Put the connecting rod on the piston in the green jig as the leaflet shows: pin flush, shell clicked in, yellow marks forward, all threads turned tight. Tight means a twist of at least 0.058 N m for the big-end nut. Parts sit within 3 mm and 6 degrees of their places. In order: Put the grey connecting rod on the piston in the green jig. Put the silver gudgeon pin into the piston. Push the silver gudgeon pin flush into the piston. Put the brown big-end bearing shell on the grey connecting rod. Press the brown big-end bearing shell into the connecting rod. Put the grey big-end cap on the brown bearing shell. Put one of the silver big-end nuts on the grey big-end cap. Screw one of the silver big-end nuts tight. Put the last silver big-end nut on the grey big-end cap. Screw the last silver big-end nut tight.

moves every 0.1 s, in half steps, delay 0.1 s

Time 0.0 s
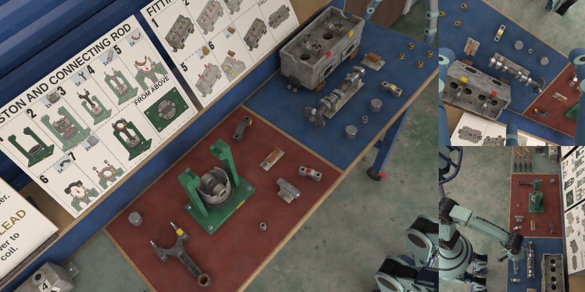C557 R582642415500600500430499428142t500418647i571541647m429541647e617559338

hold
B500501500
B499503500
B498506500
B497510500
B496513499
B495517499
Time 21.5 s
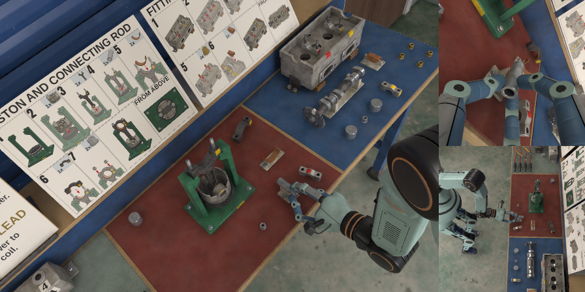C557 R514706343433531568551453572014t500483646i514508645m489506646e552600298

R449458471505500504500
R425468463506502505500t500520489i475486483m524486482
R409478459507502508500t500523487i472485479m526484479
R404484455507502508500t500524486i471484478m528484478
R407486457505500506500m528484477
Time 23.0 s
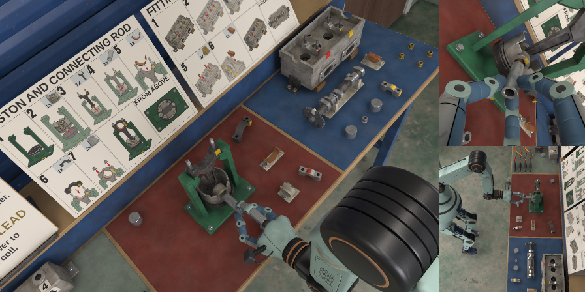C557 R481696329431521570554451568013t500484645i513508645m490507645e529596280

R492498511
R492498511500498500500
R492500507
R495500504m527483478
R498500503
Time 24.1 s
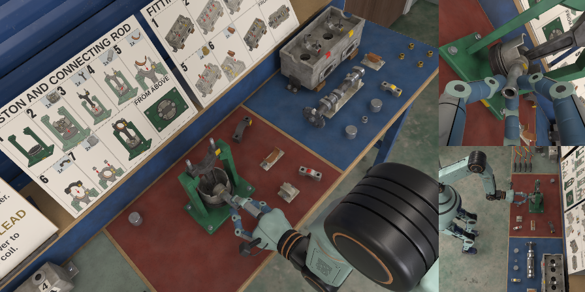C557 R478696332430521568553451569013t500484645i513508645m489506645e530596281

R486498515
R482500517
R484500515
R488498513
R491500508
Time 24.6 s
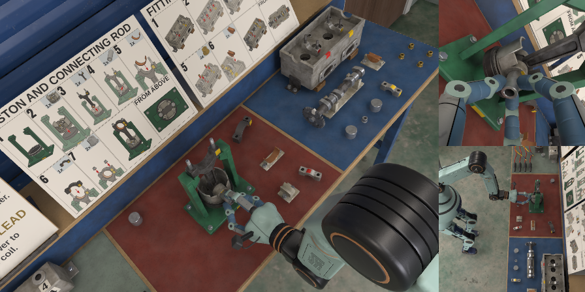C557 R474696336430521568553451569013t500484645i513508645m489506645e529597281

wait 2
Rm527484479
hold
Rt500518490i477487484m521488485
Rt500506497i492495496m508495496
R501500498t500499500i501500500m499500500
R502500497t500497500i503501500m498501500
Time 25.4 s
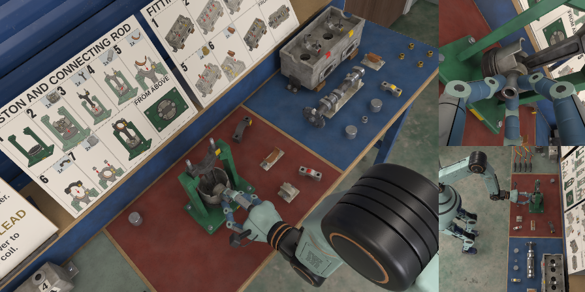C557 R474696337430521568553451569015t500483646i514508646m489507646e529597281

R502500497t500495500i504502500m496502500
R506500495t500482500i515509500m482510500
R510500490t500482500i516509500m480511500
R514500485t500488501i512507501m485509501
R515500486
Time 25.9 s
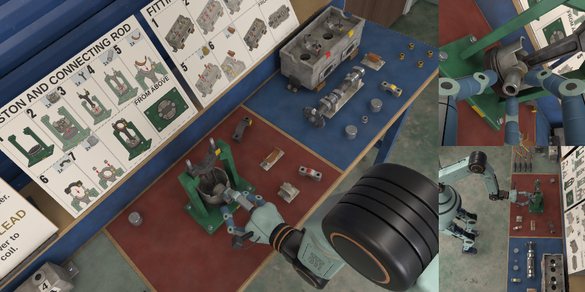C557 R475696335430521568553451569050t500465646i528516646m472516646e530597281

R512496494m498501500
R510494503500502500500
R512492511
R515488514502502501500
R516486515
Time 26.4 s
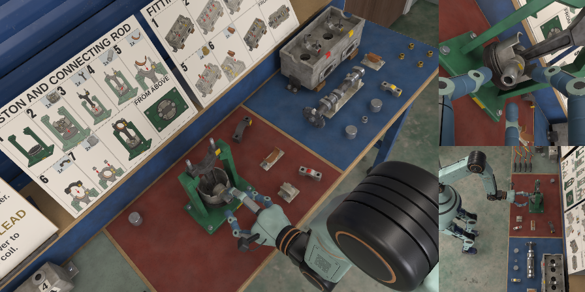C557 R479694335431521569553451569056t500464647i531518647m469518646e532595281

R516486515502502501500
R512488517
R504490518500502500500
R494494518
R487498518
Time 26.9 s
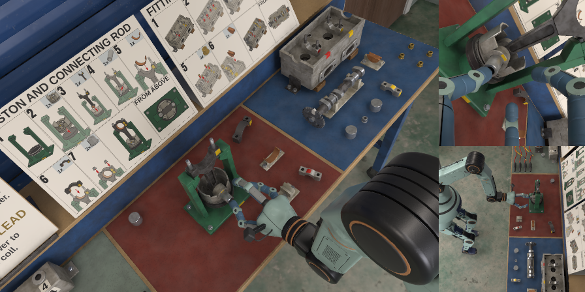C557 R482691339432520570555450567056t500464647i531518647m469518646e535593282

R484500518
R482500517
R485500514
R489500512
R494500508
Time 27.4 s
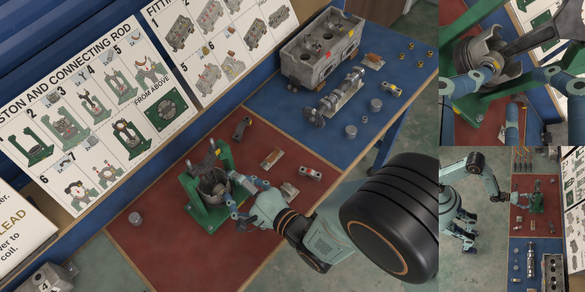C557 R478691344432520570555450567056t500464647i531518647m469518646e534594282

R495498506
hold
hold
hold
R501498498
R508494493
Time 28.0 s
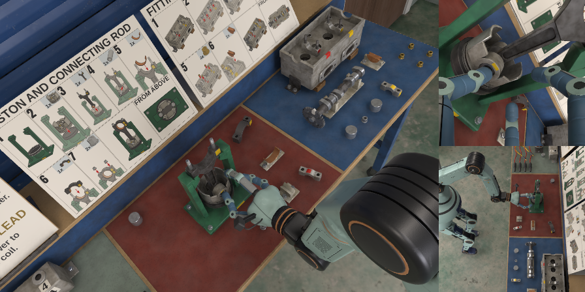C557 R477691344431520570554451568056t500464647i531518647m469518646e534594282

R518492483
R526490475
R521492478
R514494485
hold
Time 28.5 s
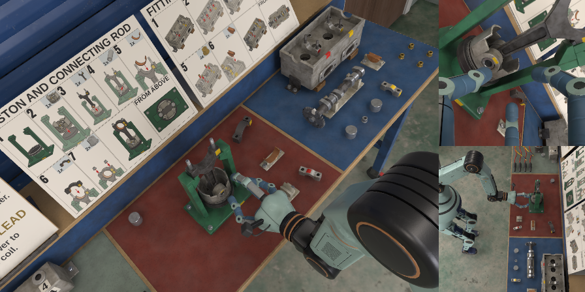C557 R482689339432520570555450567056t500464647i531518647m469518646e536591280

hold
R500500500
hold
R503500502498502499500t500507500i494497500m505497501
R513504512488508493500t500513500i489494500m510494501
R528508529474518485500t500513500i489494500m510494500
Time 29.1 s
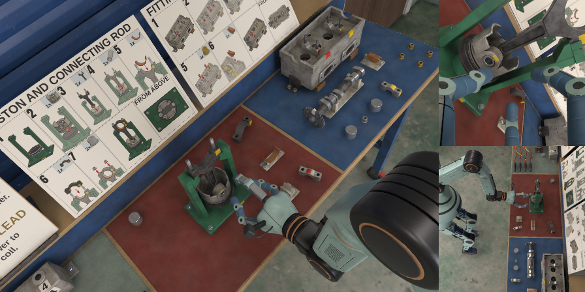C557 R484689340434524571556452568046t500470647i527516647m472516647e537589280

R549512557457534470500t500513500i489493500m512493500
R565516577445544463500t500504499i496497498m505497498
R553512563450534473500t500512495i485491493m515491493
R533508540462520487500t500503499i497498499m503498499
R525508534469514492500t500511496i488493495m512493495
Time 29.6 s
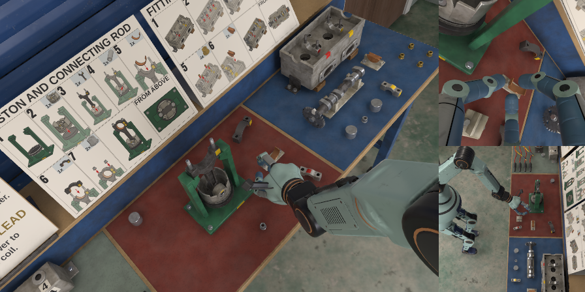C557 R497694355464564567566466568011t500486644i511506643m488507643e546579274

R525506534472512491500t500498502i503502503m498502503
R529508534472512491500t500503499i495497498m505497498
R531514538468512496500t500495503i505503503m496503503
R549526562448512506500i504502503m497502503
R563536583434510515500i505503503
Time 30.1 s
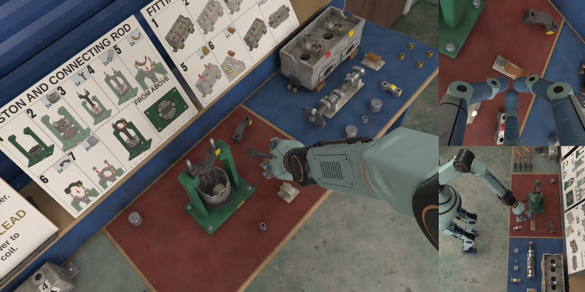C557 R507699366473585545573488567012t500485646i512507645m488507645e550583282

R537524573446500529500
R511510548465494533500m499500500
R496500522485494524500
R498500506
hold
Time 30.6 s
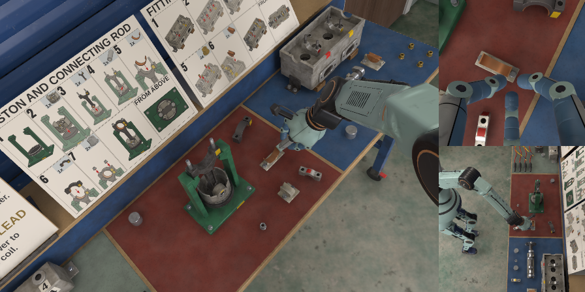C557 R511702376454587519570522568016t500484647i514508647m486508647e557595297

hold
R497506500
R494512501
R488518503
R485524504
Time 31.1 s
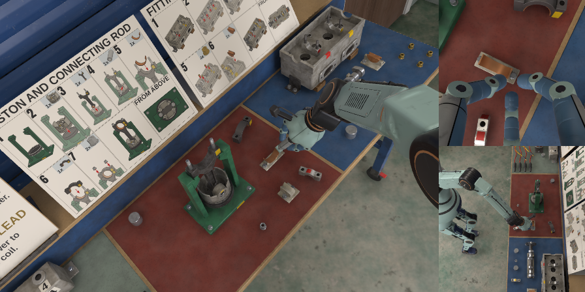C557 R509704377454587519570522568016t500484647i514508647m486508647e556597298

R485528504500498500500
R486526505
R489520504
R492512501
R496508499
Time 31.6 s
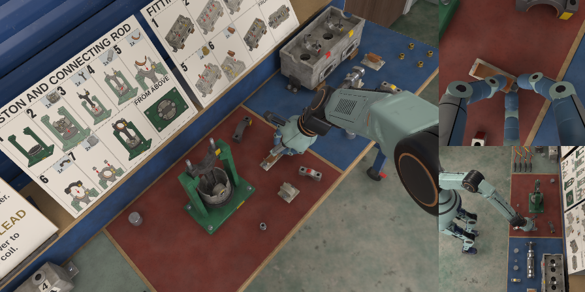C557 R506710378454587519569522568017t500484647i514508647m486508647e554602300

hold
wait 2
Rt500505500i496498500
hold
Rt500505500i495497500
Rt500505500i495497500
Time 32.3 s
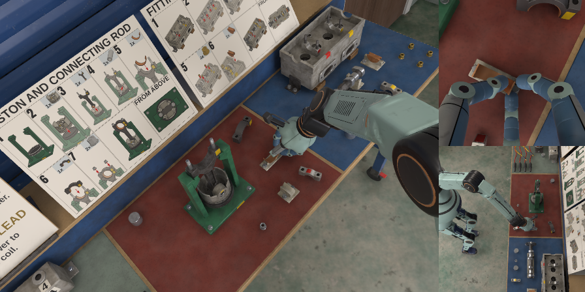C557 R506710378454587519570522568012t500488647i512507647m485508647e554602300

Rt500505500i495497500
Rt500505500i500500499
Rt500503498i495496497m505498498
Rt500509494i488492491m513493493
Rt500514490i480487486m520489488
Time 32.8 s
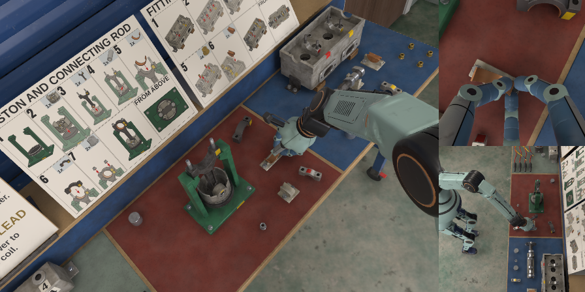C557 R506710378454587519570522568007t500492647i509506647m486508647e554602300

Rt500513492i484489489m518490489
R498498503t500514492i487488490m519491489
Ri491487492
Ri491486491m515492490
Rt500514491
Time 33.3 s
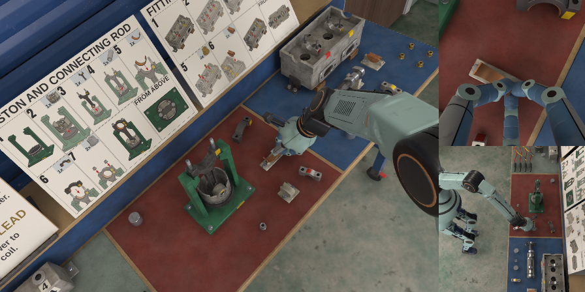C557 R506710378454587519570522568000t500493645i502505644m490505645e554602300

hold
R497492500i491485491
R497476500
R490448490502498494500i492484491
R480422473505498486500
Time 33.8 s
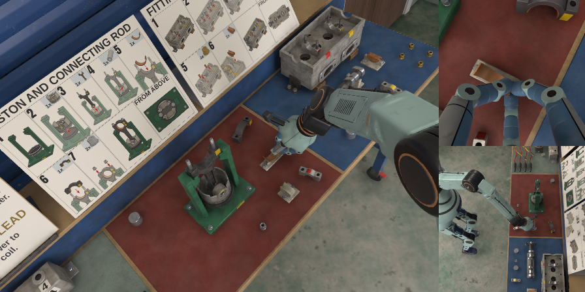C557 R506707378455587519570521569000t500493645i503505644m491504644e554598298

R471406453511496478500i492484491m513493491
R465398441516494472500
R458396433518494469500
R455398431521492468500i493484491m512493492
R450400430524492468500
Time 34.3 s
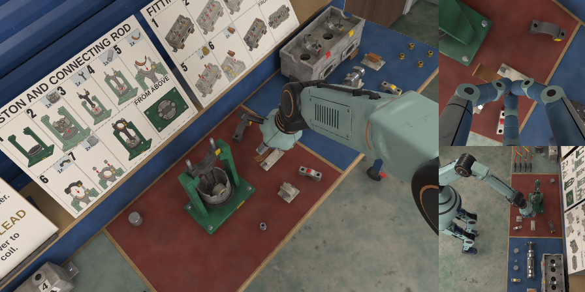C557 R497680363474592529568496573000t500492646i503504644m491504644e549579276

R445402431527494465500
R438404433533496462500i494483492m512494493
R430408437539496462500
R422420451545500464500
R415436473554504468500
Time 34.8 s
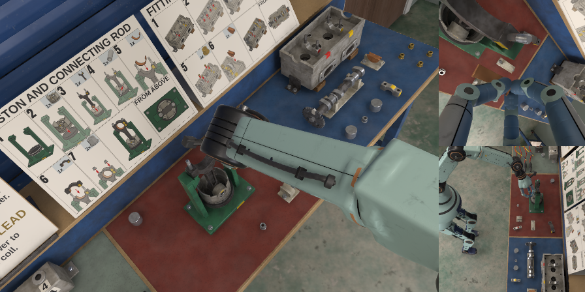C557 R481655346502583555556453569000t500491646i504503644m492504644e541573259

R421462495552504474500t500517490m509493494
R440486510543504483500
R466500515528504489500
R487502508
R499502502504500498500
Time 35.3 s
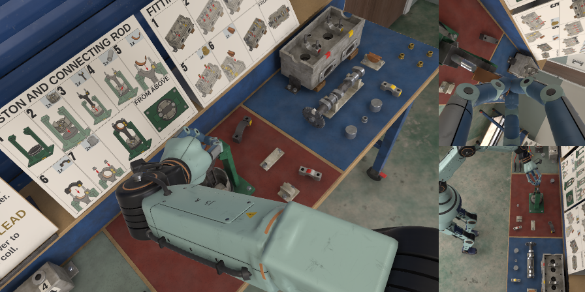C557 R466647347517557580546423545000t500491646i505502644m493504644e528582258

Rt500518489m507492494
hold
hold
R499508502499498504500
R500514500498494509500
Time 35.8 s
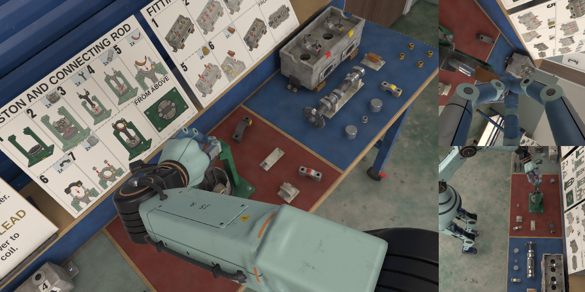C557 R466647347517556581546423544000t500491646i505502644m492504644e528581258

R500522500498492513500i493485492m506492495
R502528501498492516500
R502528501498494513500
R502522501
R502514501
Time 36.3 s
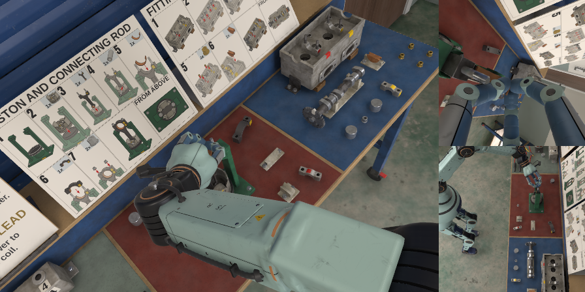C557 R466654347506559581552429548000t500491646i505502644m492504644e531579258

R500508503
Rt500519488i493486492m505492496
hold
hold
R501500498t500510495i496494497m503496498
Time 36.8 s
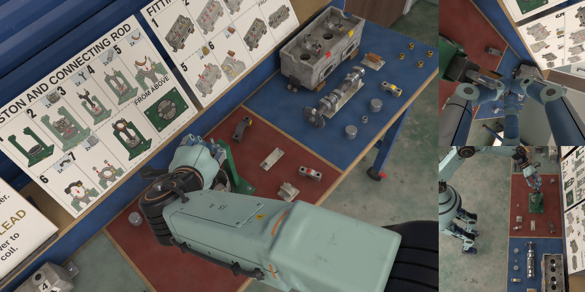C557 R466655348506559580552429548000t500491646i504502644m492504644e531580259

Rt500499500i500499500m501500500
R500498497t500498500i502501500m498501500
Rt500496500i504501500m496502500
R499498494t500490499i512506500m490505500
R500496493t500477499i526514501m479512502
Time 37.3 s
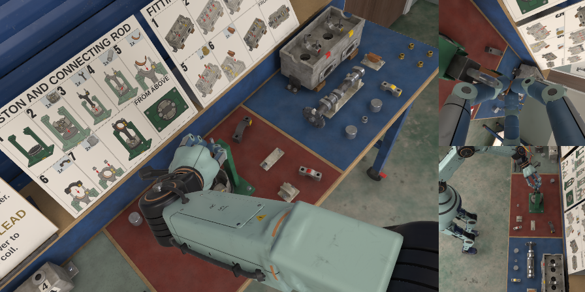C557 R466655347506559580552429548009t500486646i509505645m488506644e531579258

R499492492t500479500i522513501m482511502
R500490490t500487500i514509501m488508501
R500490493498500499500t500494501i505503501m496503501
R500488497496502499500t500497501
R502488504496502499500t500499500
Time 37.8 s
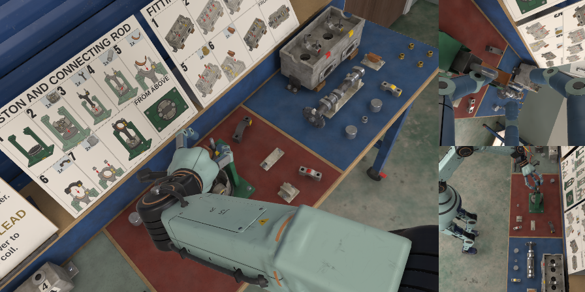C557 R466653345506560580552430549052t500465646i529517646m471517646e532578257

R503488510496502499500t500501500
R503488510494504498500t500501500
R503488510494504498500
R503488510496502499500
R504488511494502501500
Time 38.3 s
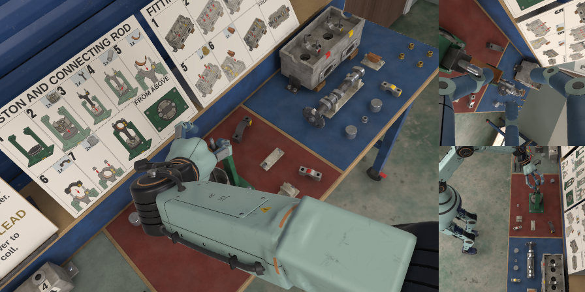C557 R467650347509564577552432551052t500466647i530517647m471517647e532578258

R507492510492502504500
R507498510491502506500
R509502512488500509500
R510506513486500512500
R512508511484500515500
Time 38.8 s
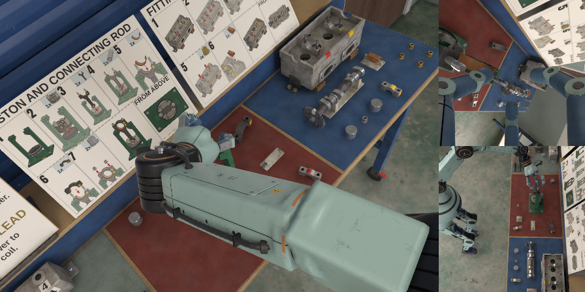C557 R469649350506571571556439556052t500466647i530517647m471517647e535577260

R513510512482500517500
R513510512480498520500
R512512511479498522500
R512514511479500522500
R510514510477500520500
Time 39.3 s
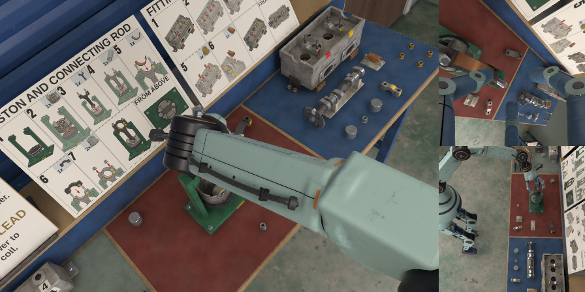C557 R472652353492582557565461565052t500466647i530517647m471517647e541575263

R507510508481500518500
R504506505488500513500
hold
hold
hold
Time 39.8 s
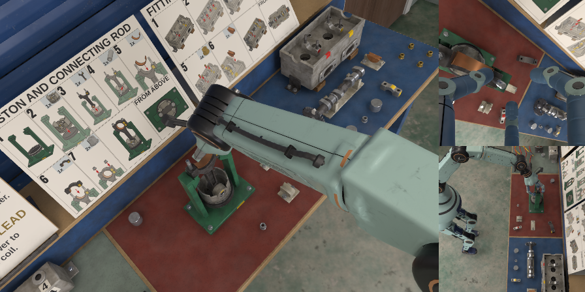C557 R473654354482586547569477568052t500466647i530517647m471517647e543575265

R503500500
hold
R500500500499500502500
R499502502498500503500
R502504504496500502500
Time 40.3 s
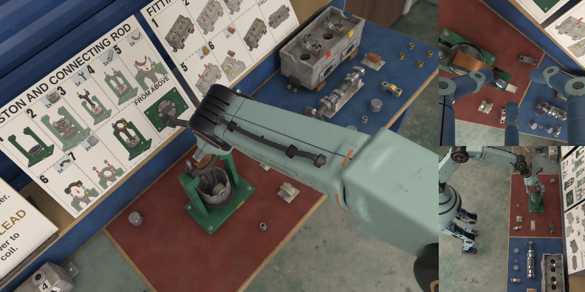C557 R473654354482586547569478569052t500466647i530517647m471517647e543575265

R505508504494500505500
R505510504491500508500
R503510502491500508500
R503508502492500507500
R502508501494500505500
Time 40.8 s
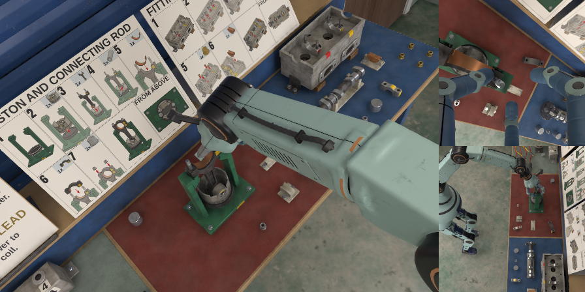C557 R474657355477588541570486570052t500466647i530517647m471517647e544576267

R502506501495500504500
R498504499498500503500
R492502494496500502500
R486504489493500500500
R484510488490500497500
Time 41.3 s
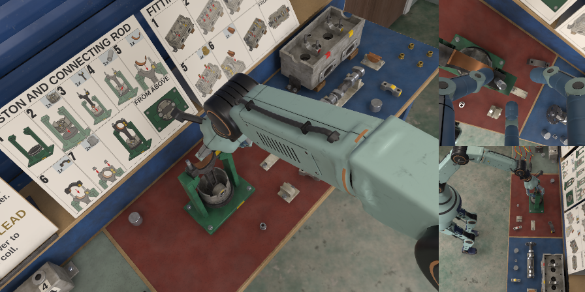C557 R473658354474589537571491570052t500466647i530517647m471517647e544577268

R486518489486500495500
R489522492488500493500
R494522495492500494500
R498520499495500496500
R500520500
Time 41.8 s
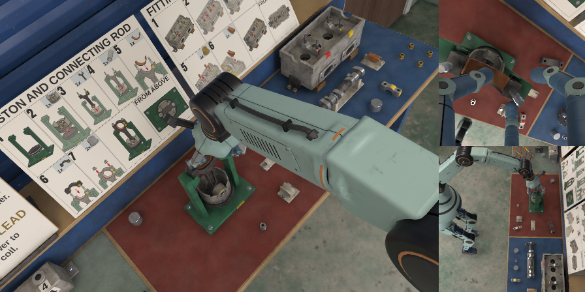C557 R470663351478593528570495571052t500466647i530517647m471517647e540581272

R500522500
R502524501
R502526501t500497502
hold
Rt500495503
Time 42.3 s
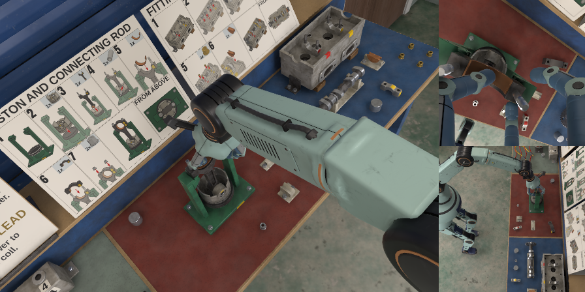C557 R469663351476593527571497571050t500469645i530517647m471517647e540581272

hold
Rt500494503
Rt500493503
R502514504
R503500502t500492503
R503474502505500494500t500493503
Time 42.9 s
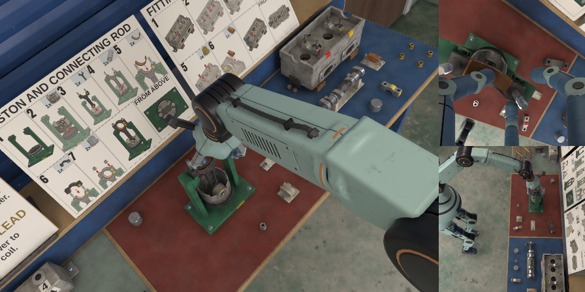C557 R470663351477594527571497571051t500467646i530517647m471517647e540581272

R502448501508500496500
R502440501508500499500t500501500
R504454501506500499500t500504498
R503476502t500505498
R500494503503500500500
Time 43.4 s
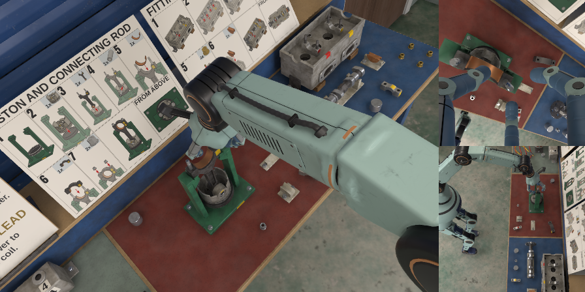C557 R471651352479592531571492570053t500464648i530517647m471517647e542578269

hold
hold
R498510499497500500500
R497522500
R494536501496500499500
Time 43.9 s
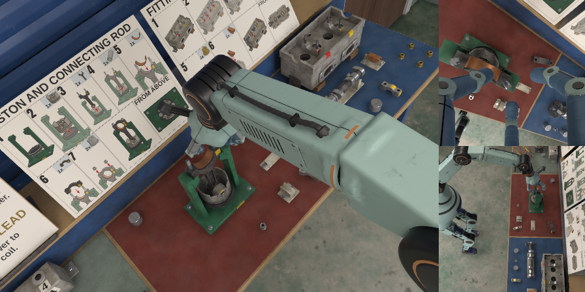C557 R470653352479593531571493570052t500466647i530517647m471517647e541579269

R493544500494500501500
R494540501
R499530502497500500500
R500522500
R500516500m500501500
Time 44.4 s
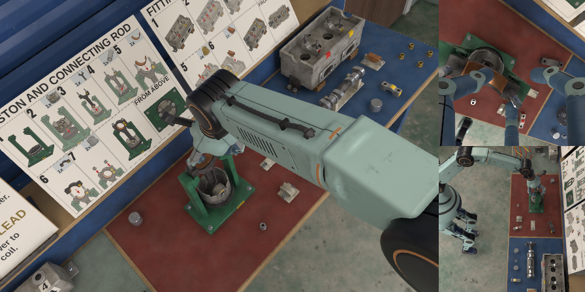C557 R469662352478594528571495571052t500466647i530517647m470517647e539582272

hold
R501508498t500499500
R502508497
hold
Rt500498501
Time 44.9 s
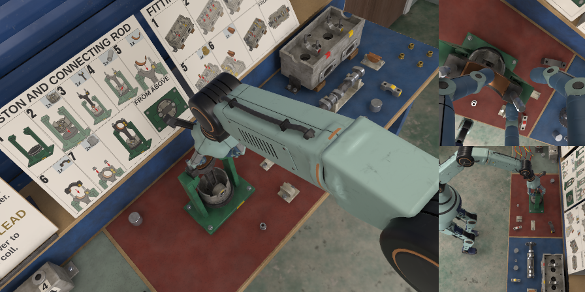C557 R469663352478593528571496570052t500467646i530517647m470518647e540581272

hold
Rt500497502
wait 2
R504508498t500496501
hold
Rt500496501
R502508497t500496501
hold
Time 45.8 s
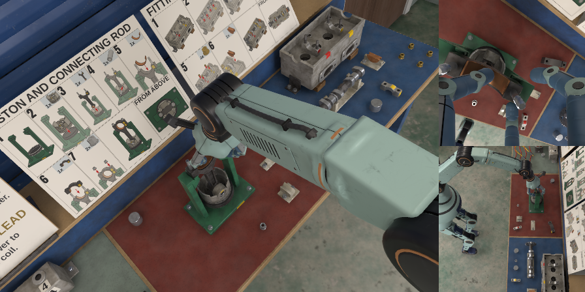C557 R470663351477593528571496570052t500466647i530517647m470518647e540581271

Rt500496501
hold
hold
hold
R501508498
R502508497t500495501
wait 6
R500510497
R500514497
R500518500
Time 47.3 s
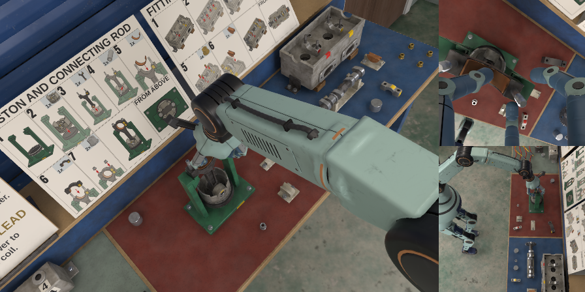C557 R470663351477593528571496570052t500466646i530517647m470518647e540580271

R500522500
R500524500
R500526500
Rt500494503
Rt500493503
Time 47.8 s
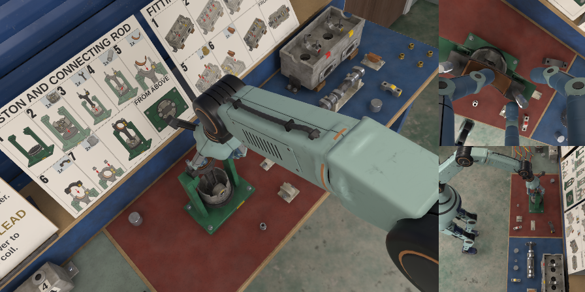C557 R470663351476593528571497570051t500468645i530517647m470518647e540581271

hold
Rt500492504
R500524503t500491504
R500514503
R500502503t500490503
